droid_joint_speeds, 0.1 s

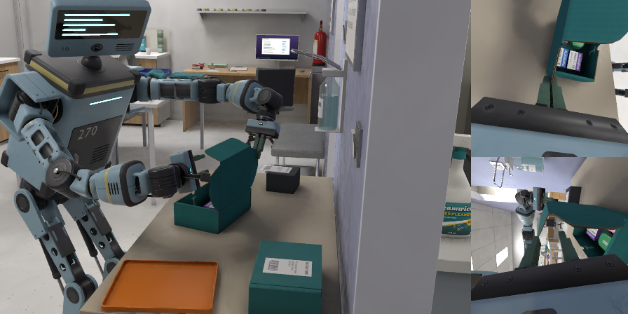R joints 80 24 -30 54 125 -84 -6, 632 -147 230, -1 100 -6, 30 -5 -95, 36. L joints 115 25 -89 47 119 -79 -69, 667 168 186, 0 -52 -85, -100 -1 1, 2. Torso joints 426. Base. Camera 1361 -1399 672, -43 86 -28, 89 45 1

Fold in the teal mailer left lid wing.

[0.10, 0.02, 0.08, 0.10, -0.43, -0.08, -1.28, 0.68, 0.00, -0.01, 0.00, -0.01, 0.00, 0.00, 0.00, 1.00, 0.000, 0.000, 0.000, 0.00]
